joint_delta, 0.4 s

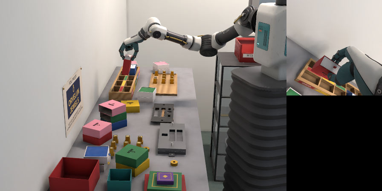R joints 21 53 91 34 -67 20, 522 -574 233, 13 -12 -98, 93 -33 17, 31, tips 15 24 124, 24 70 125, 6 70 125, -10 42 56, -22 42 51. Torso joints 387. Base. Camera 973 1390 738, -25 -91 -34, -96 26 0

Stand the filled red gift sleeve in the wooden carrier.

R489493493493517499485t501512497i500493498m500494498r500500500l501500500 B500500500
